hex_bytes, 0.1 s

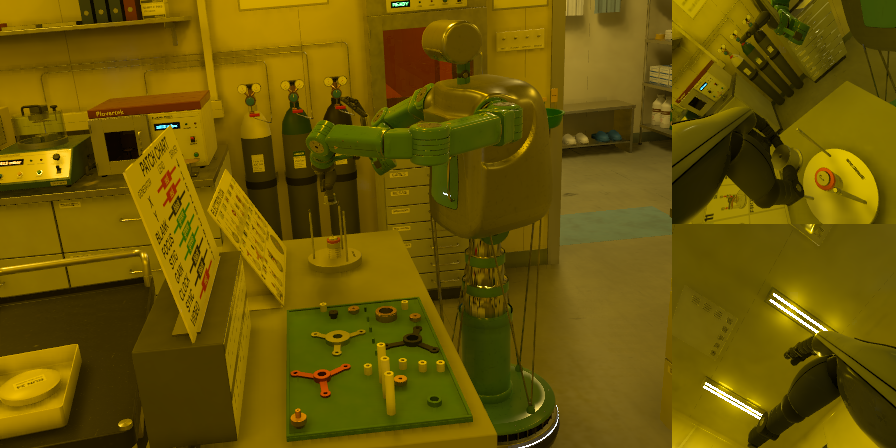R -16 354 2158, -90 -36 -23, 35 -93 9, 96, tips 15 -12 123, 21 106 124, 4 106 125. L -58 516 1782, 0 100 0, 15 0 -99, 15, tips 17 -26 107, 17 -66 108, 6 -45 63. Base. Camera 702, -2 31 95, 100 8 0

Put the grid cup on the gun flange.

8008008008008008000008008008008008008008008008007F980283580C7FB7FEFFC800800800800800800800800800800800800
